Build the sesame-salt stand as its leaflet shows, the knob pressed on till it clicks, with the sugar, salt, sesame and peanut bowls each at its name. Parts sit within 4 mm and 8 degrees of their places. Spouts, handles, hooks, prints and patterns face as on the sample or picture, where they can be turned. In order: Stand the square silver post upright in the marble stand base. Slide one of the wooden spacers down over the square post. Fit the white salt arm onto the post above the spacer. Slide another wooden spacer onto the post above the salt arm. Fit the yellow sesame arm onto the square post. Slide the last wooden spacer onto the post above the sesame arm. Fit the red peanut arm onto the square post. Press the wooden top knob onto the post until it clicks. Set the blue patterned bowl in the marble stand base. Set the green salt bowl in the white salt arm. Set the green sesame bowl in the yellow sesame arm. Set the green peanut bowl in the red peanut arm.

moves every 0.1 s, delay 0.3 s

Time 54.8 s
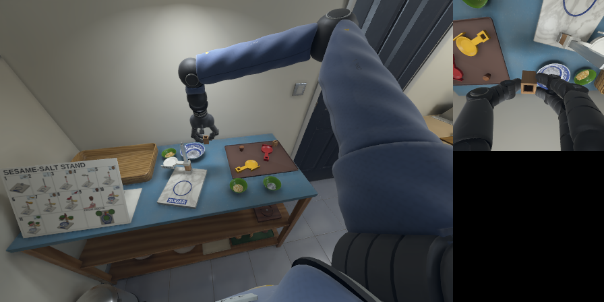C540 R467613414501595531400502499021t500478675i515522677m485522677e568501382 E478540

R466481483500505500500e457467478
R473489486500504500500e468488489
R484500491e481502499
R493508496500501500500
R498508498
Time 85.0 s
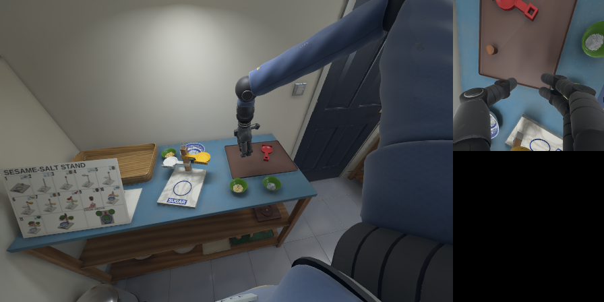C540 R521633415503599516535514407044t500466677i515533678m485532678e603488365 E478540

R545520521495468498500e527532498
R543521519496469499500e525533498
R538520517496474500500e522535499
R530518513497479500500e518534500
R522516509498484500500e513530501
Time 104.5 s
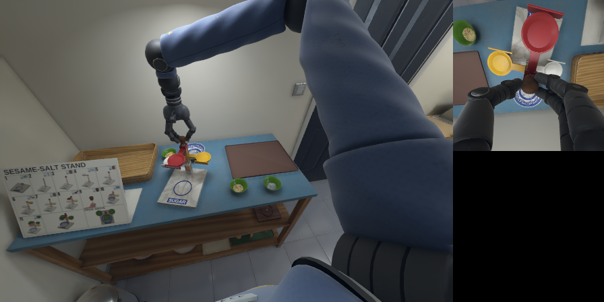C540 R443605401499600501400499498021t500478676i515521677m485522678e547487377 E478540

R499505499
R500505498t500519493m500483494
R500507498t500521491i500485495m500481493
R500509499500500500500t500524490i500483494m500479492
R500511499t500525488i500481493
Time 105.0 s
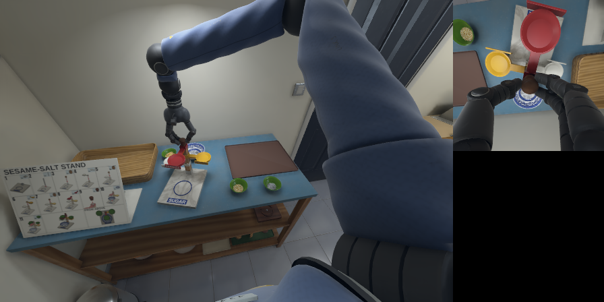C540 R443607401499600501400499498021t500478676i515521677m485522677e546489378 E478540

R500512498e497506503
R499499499500500500500t500525489e500502501
R500499499
hold
hold
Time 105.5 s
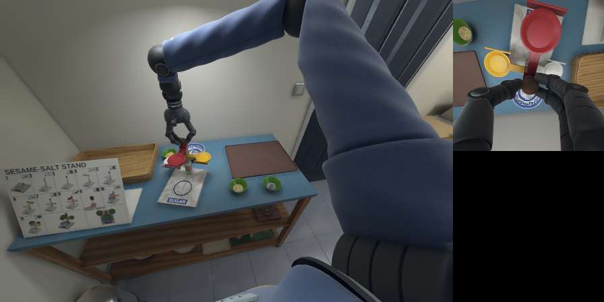C540 R442608402498600502400498498020t500479675i515521677m485522677e546489379 E478540

hold
hold
R499499499
hold
hold
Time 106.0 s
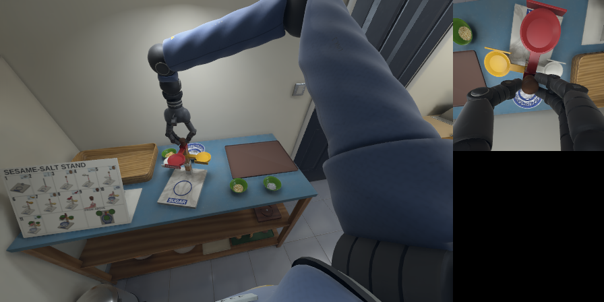C540 R443608401498600502400498499021t500478675i515521677m485522677e547489378 E478540

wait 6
R500499498t500517494i500487496m500486496
R500500497500499499500t500504499i500497499m500497499
R500500497500500499500t500499500i500501500m500501500
Rt500498500i500502500m500502500
Rt500497500i500503500m500503500
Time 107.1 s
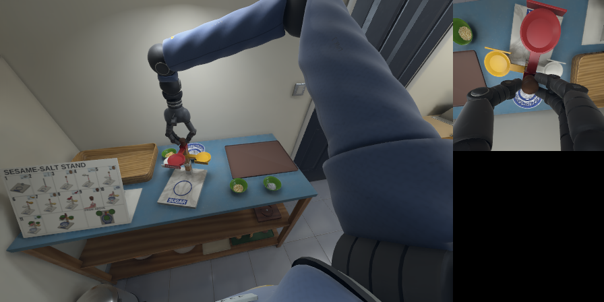C540 R443608401498600502400498498021t500478675i515521677m485522677e547489378 E478540

R499500499500499500500t500495500i500506500m500505500
R499495498t500489500i500512500m500511500
R499487499m500509500
R501480501500501502500t500494501i500506501
R505477506500501505500m500501501e521495497
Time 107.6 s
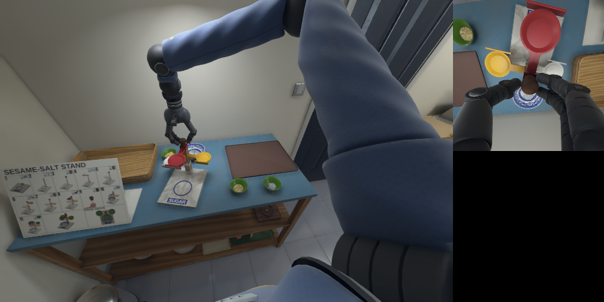C540 R443608401499600502400499498029t500474676i515525677m485526678e547489378 E478540

R512484516499502511500e543501499
R517495525499502517500e564518504
R521509531499502520500e572537509
R522520534499501521500e573547508
R522531535499500520500e566553506
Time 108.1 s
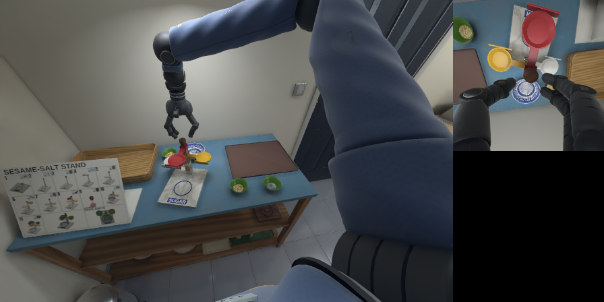C540 R445599405490599501400490499048t500464677i515535678m485535678e558486377 E478540

R522540534499499518500e556557505
R521546533500499516500e548556503
R520549532501499515500e538554502
R519551530501499514500e531553501
R519550530502499514500e526553500
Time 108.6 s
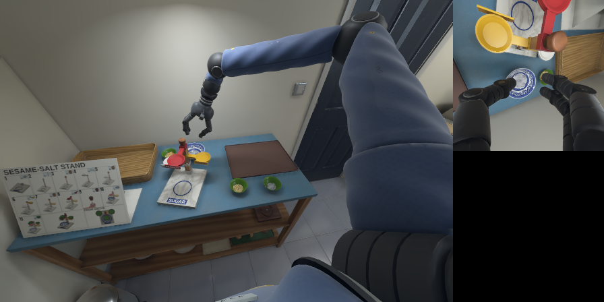C540 R455612423456590499410456501047t500464677i515535678m485534679e591509379 E478540

R516548527501500513500e519548500
R512543522501500511500
R506537516501500509500
R500531509500501506500
R496522504500501503500
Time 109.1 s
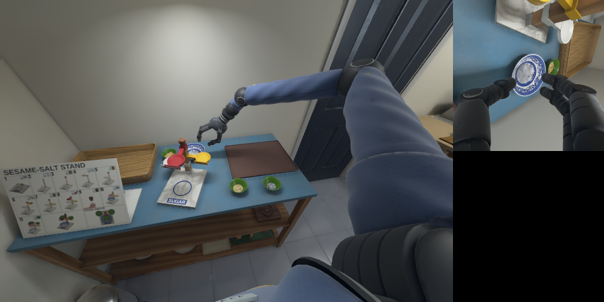C540 R464638440436576498424436499047t500464677i515535678m485534679e605534380 E478540

R495514501
R496507499501501501500
R497504498
hold
R499499499
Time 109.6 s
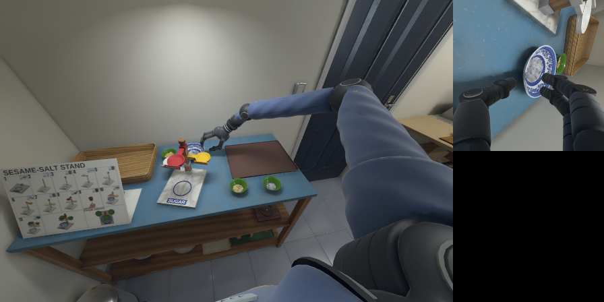C540 R465653446429570498430429499047t500464677i515535678m485534679e606547381 E478540

hold
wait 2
R499499499t500501500i500499500m500498500
R497502499t500505500i500495500m500494500
R494505500t500505500
R493508500501500500500t500505500i500495500m500494500e491506504
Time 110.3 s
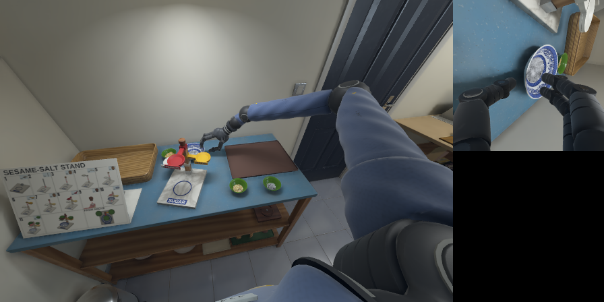C540 R464654446428570499430428499047t500464677i515535678m485534679e606549381 E478540

R492510500t500505500i500495500m500495500e490505505
R493510499t500505500i500495500
R493510498t500506498i500495499m500494498
R494507499t500501500i500498500m500499500
R495506499i500499500
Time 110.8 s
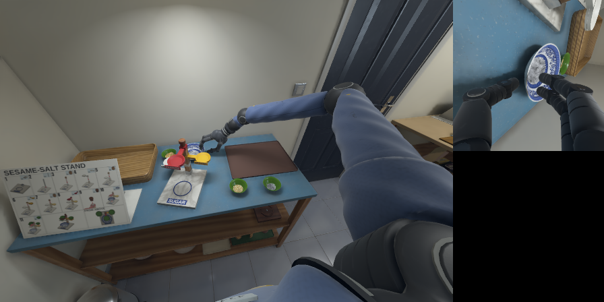C540 R461658447428570500430428499034t500471677i515529678m485527679e602550382 E478540

R497502499t500499501
hold
hold
Rt500504500i500496500m500495500
Rt500505500i500495500m500494500
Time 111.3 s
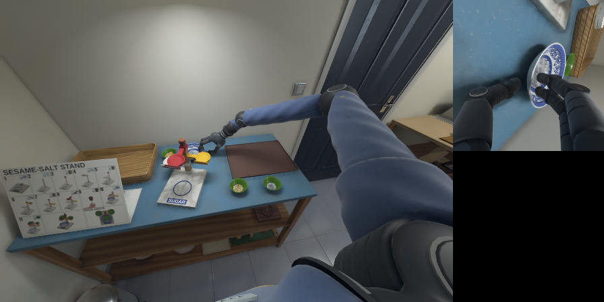C540 R459663446428570500430428499028t500474677i515525678m485524678e599553384 E478540

Rt500505500i500495500m500494500
Rt500505500i500495500m500494499
Rt500505500i500495500m500494500
Rt500505500i500495500m500494500
Rt500505500i500495500m500498500
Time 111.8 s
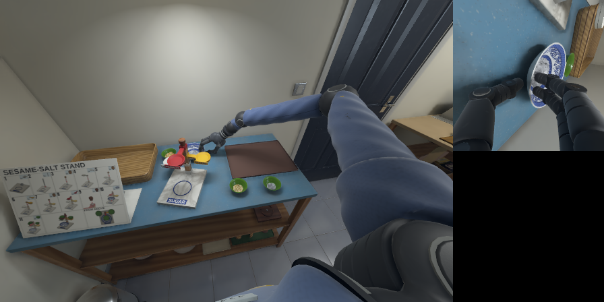C540 R459663446428570500430428499017t500479677i515520678m485519679e600553384 E478540

Rt500505500i500495500m500500499
Rt500505500i500498500
Rt500505500i500500499
Rt500504498i500495498m500495499
Rt500513493i500486494m500487495
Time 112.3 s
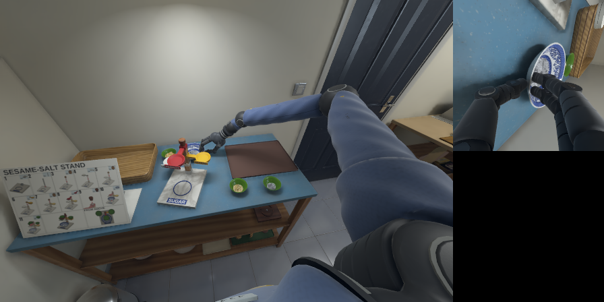C540 R459662447428570500430428499004t500487677i515514679m485515678e600553384 E478540

Rt500522487i500478491m500479491
Rt500524486i500478490m500479490
R499497499t500524486m500480491
R499493499
R500487498
R501476497
R505468494500500502500
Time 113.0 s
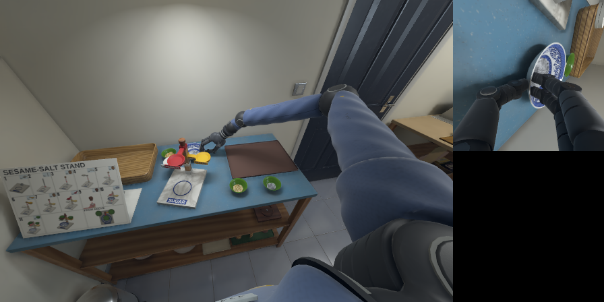C540 R459662446428570500430428499000t500490676i515512677m485513677e600553384 E478540

R516467485501500504500
R528471477501500505500t500522488i500477490m500478490
R538481469501500507500
R542493464501501508500e554507468
R543500461500501508500e553508466
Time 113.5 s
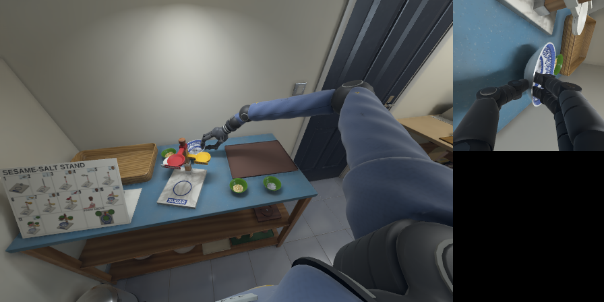C540 R464650442426568501432426498000t500491675i515513678m485514678e608548380 E478540

R539500458500500508500
R533501453500499507500
R525501449500499506500e539510466
R515498446499499504500e531505472
R505498443498498502500e522504477
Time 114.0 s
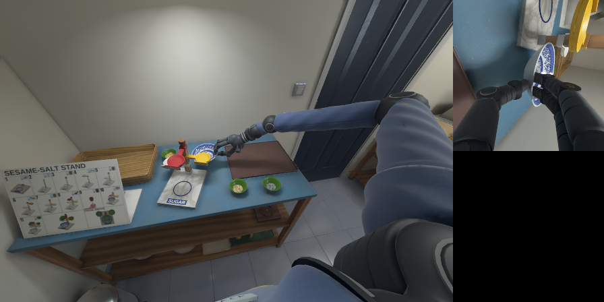C540 R486648422419558503442419498000t500491675i515513679m485514678e636551362 E478540

R495498443498497500500e514504485
R487498445498497499500i500477488m500477488e506503494
R478499447497498500500e498503503
R470498452498498500500
R461501461
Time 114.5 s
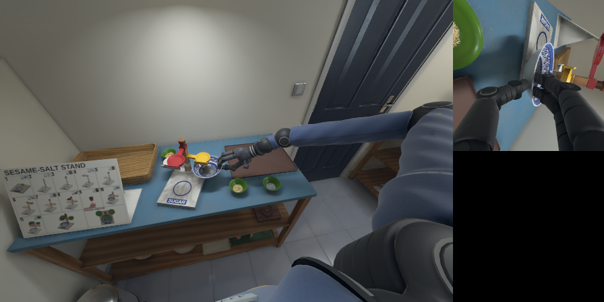C540 R489647393417556500444417498000t500491675i515513679m485514678e651553349 E478540

R454501472e469507529
R454503482e465505531
R458503491500500502500e467506527
R467505498
R476505503501500502500
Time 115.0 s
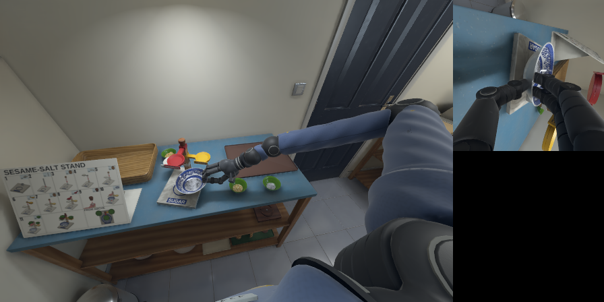C540 R470648372418557498443418499000t500490675i515513678m485514678e642555358 E478540

R488506506
R497506507
R500503505
R500501502
R500499500500501501500
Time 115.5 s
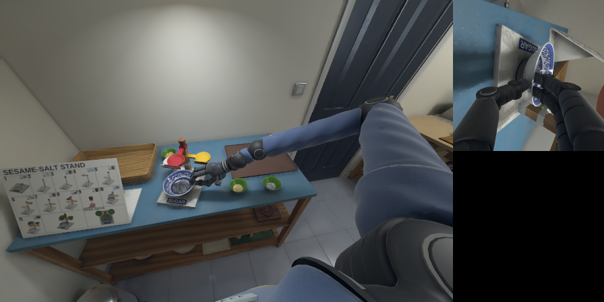C540 R457652373417555498445417499000t500490675i515513678m485514678e628558369 E478540

Rt500522489
R500498498500500501500
hold
hold
hold
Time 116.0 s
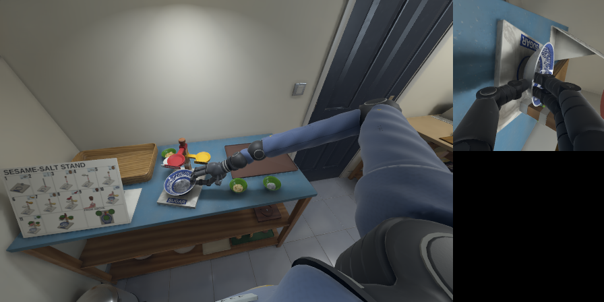C540 R457653374416555498445416499000t500490675i515513678m485514678e628559369 E478540

hold
hold
R499500500500500502500
R499502500500500503500
R499505500499500504500
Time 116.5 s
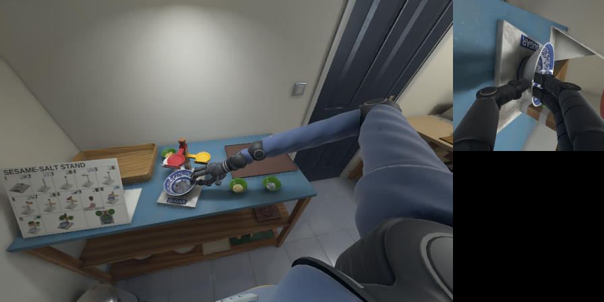C540 R457653374416555498445416499000t500490675i515513678m485514678e628559369 E478540

R499507501499500505500
R499507500499500504500
R500505499500500503500
R500503499
R500502499t500521489i500477488m500476488e500500500
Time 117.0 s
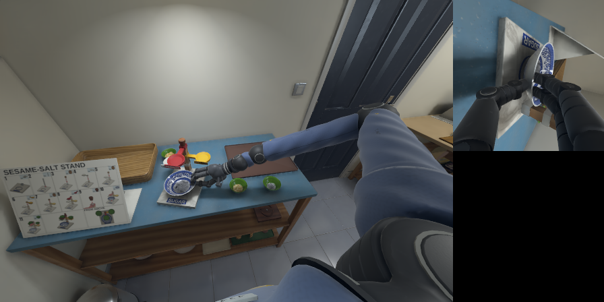C540 R457656375414550497450414500000t500490675i515513678m485514678e628563368 E478540

Re499497501
hold
hold
hold
R499499498500500497500t500511496i500488495m500488495
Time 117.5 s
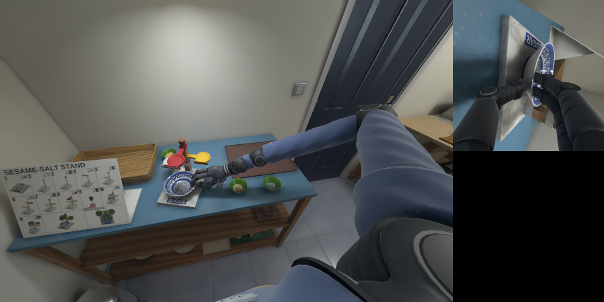C540 R457658375413549497451413500000t500490675i515513678m485514678e628564369 E478540

R498498498500500493500t500501500i500499500m500499500
R498497499500500490500t500499500i500501500m500501500
R499497499500500489500t500497500i500502500m500502500
R502493499501500492500t500496499i500503499m500503499
R506488499501500496500t500490500i500507499m500507499
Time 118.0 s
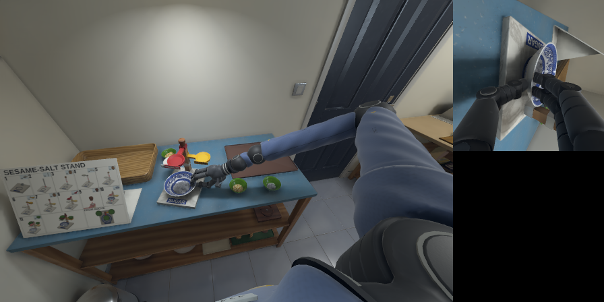C540 R456658375416555497445416500003t500490676i515514679m485515679e626562370 E478540

R516481500501500497500t500483501i500515500m500515500
R525476500502498496500t500477501i500521500m500521500
R537475500504496492500t500474501i500525500m500525500e528477480
R547478501505495488500t500473500i500526499m500526499e529471478
R554482502506494485500t500472500i500527500m500527500e527472477
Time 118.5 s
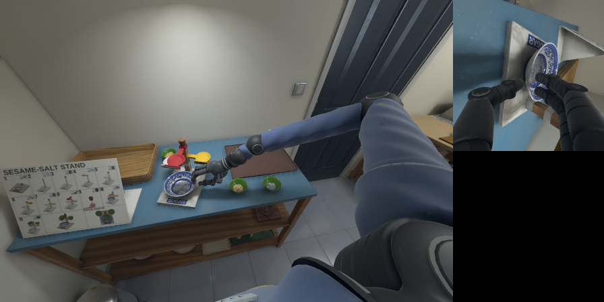C540 R462653375423564498436423499028t500475676i515525678m485527678e626554370 E478540

R557484501506493484500t500478500i500521500m500520500e524474477
R559487502506492483500
R560489502505491482500
R560493502505491481500
R560496502505491482500e513488484
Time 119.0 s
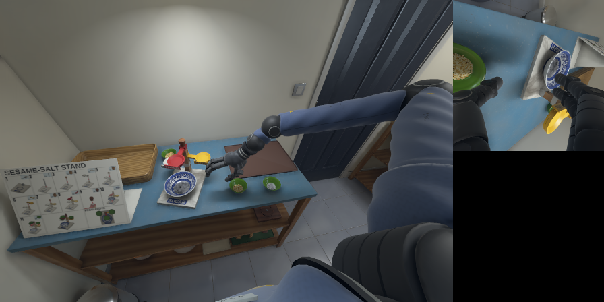C540 R490644377440580499421440484105t500435677i515563679m485563679e641542358 E478540

R560500502504491482500e509488487
R559503501503491481500
R559506501503490481500
R558509501502490482500
R552509501501491484500e503498496
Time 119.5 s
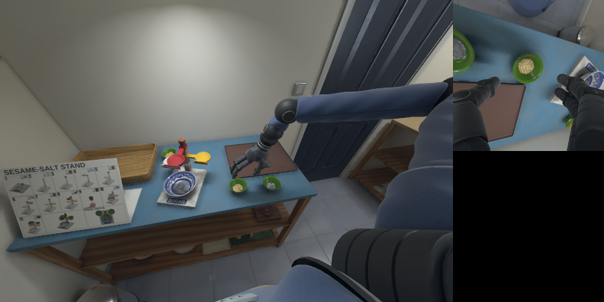C540 R523642378467594499411469466111t500432677i515565678m485566678e651535347 E478540

R545509501501493485500e501496499
R535511501501495488500
R524514500500496491500
R513514499
R505512499500499497500
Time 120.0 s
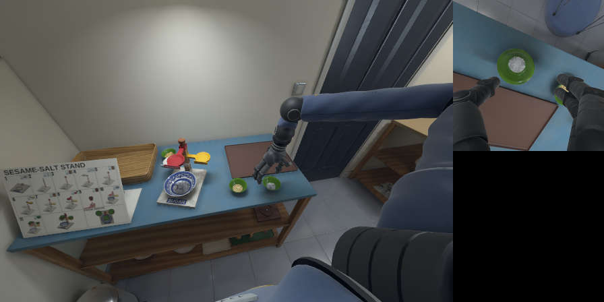C540 R552647379493600500413494451111t500432677i515566678m485566678e654534343 E478540

R501507499
R499503499
hold
hold
hold
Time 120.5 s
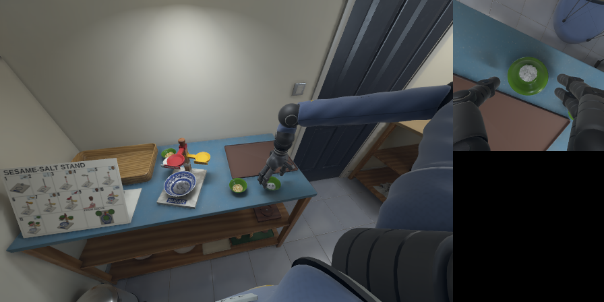C540 R557654380500600499414500449111t500432677i515566678m485566678e653535345 E478540

R500503498501500500500
R500507498
R500512498501500500500
R500514498
R500513498501500500500
R500510499
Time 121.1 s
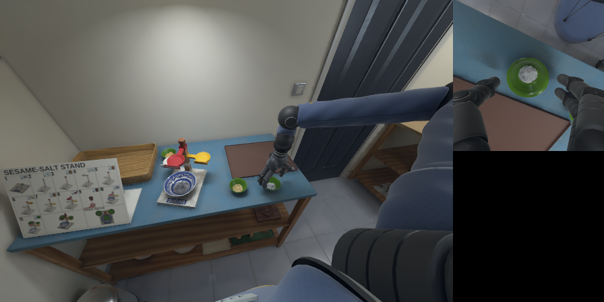C540 R558656379500600500414500449111t500432677i515566678m485566678e653536345 E478540

R499508498e504510498
R499506498e505512497
Re504508497
hold
hold
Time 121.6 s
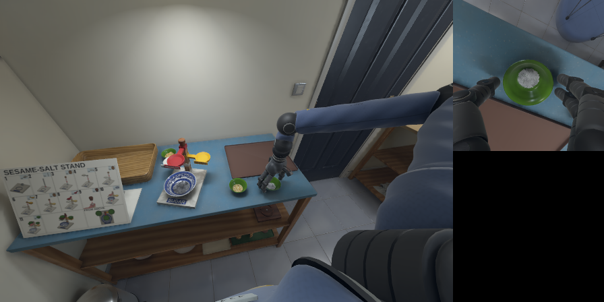C540 R558663379500600501414501449111t500432677i515566678m485566678e653540346 E478540

hold
Rt500510500i500493500m500492500
R499499499500499500500t500513500i500489500m500489500
Ri500489500m500489500
Rt500506500i500489500m500489500
Rt500503500i500489500m500488500
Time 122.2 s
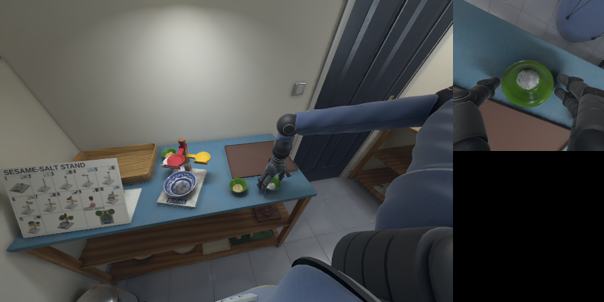C540 R558664379500600501414501449107t500434677i515564678m485564678e653541346 E478540

Rt500504500i500490500m500490500
Rt500496500i500500499m500500499
R500498499500501500500t500501500i500499500m500500499
R500493499t500507500i500497500m500497500
R498488499t500509500i500495500m500495500
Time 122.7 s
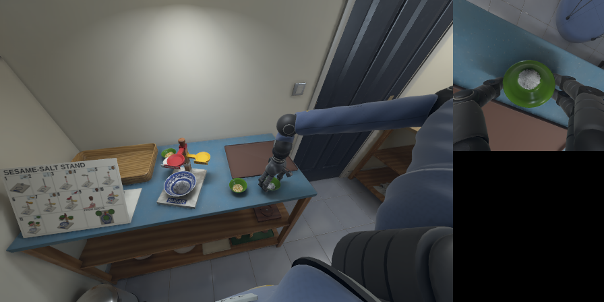C540 R558664379500600501415500448082t500444677i515549679m485548678e653541346 E478540

R491481503t500510499i500491499m500492500
R482476509t500510499m500491499
R470473516i500490499m500490499e476481522
R461473521e467477529
R456473524e464478530
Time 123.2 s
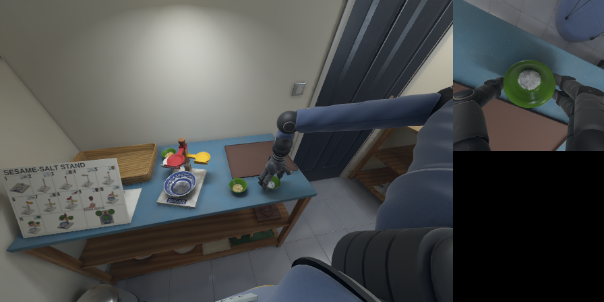C540 R556660380500600501414500449081t500445677i515549678m485549678e652540346 E478540

R455474524e463479528
R455474525
R455475525
R454475525
R454476525e458483521
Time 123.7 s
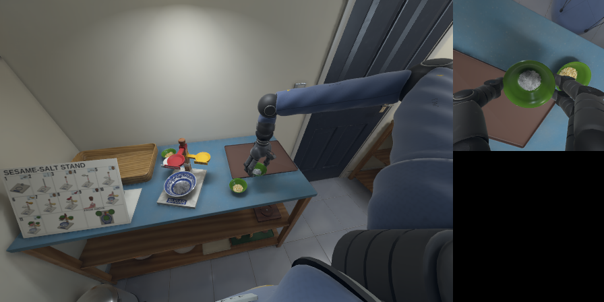C540 R536646392500600501414500449080t500445677i515548678m485548678e634528361 E478540

R452476525e454477519
R452477524e451469515
R452477523e451473513
R451478522
R450480521
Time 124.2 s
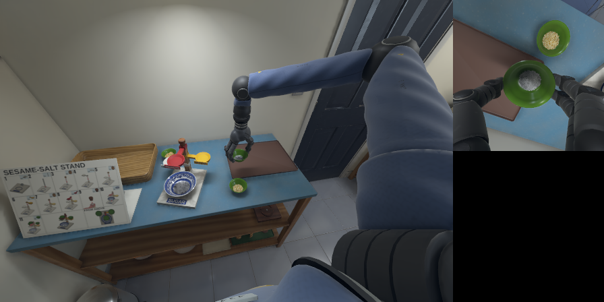C540 R511634406500600500414500449080t500445677i515548678m485548678e609517374 E478540

R450483520
R448485518e449495511
R446487515e446494509
R444490512e445498508
R443493509e446501506
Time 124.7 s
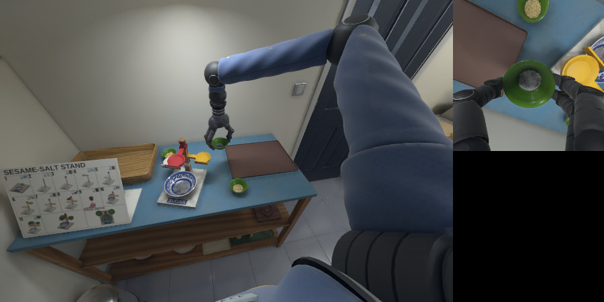C540 R485623419500600500414500449080t500445677i515548678m485548678e582507381 E478540

R443497506
R443500502
R443504495
R444506489e448509499
R449508478e455508498
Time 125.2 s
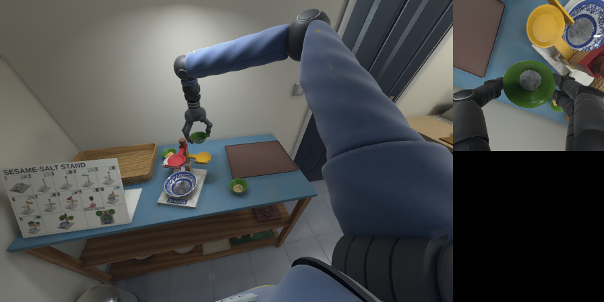C540 R455619426500600500414500449080t500445677i515548678m485548678e552505385 E478540

R455509469e464510498
R466512464e475510499
R476514464e482511500
R483515471
R488516479
